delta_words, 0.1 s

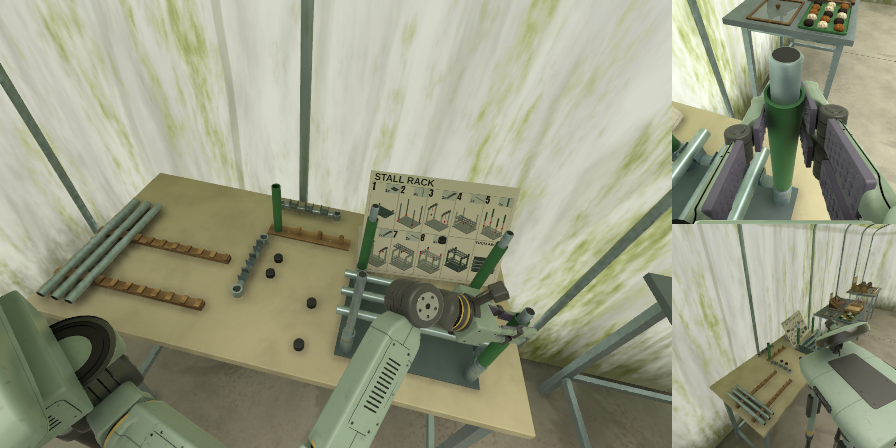R 383 530 303, 91 40 9, 10 -1 -99, 25. Base. Camera 781, 6 70 72, 100 -9 0

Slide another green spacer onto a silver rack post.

R down 11 tipaway 0 close 25
